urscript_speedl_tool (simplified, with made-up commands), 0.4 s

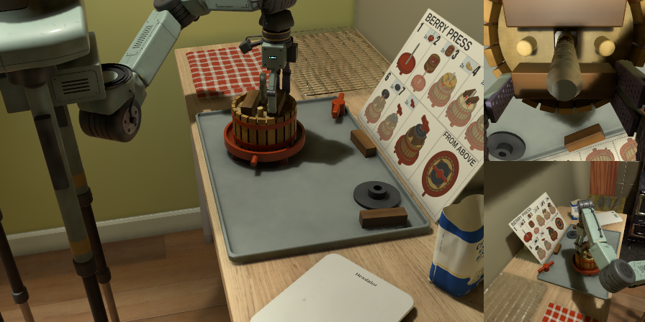R 57 621 1193, -1 100 -1, 25 1 97, 92. Base. Camera 772, -2 56 83, 100 4 0

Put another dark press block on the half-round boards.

speedl(in_tool([0.000, 0.001, 0.016, 0.00, 0.00, 0.00]), a=5)
rq_move(85)
set_base([0.000, 0.000, 0.000])
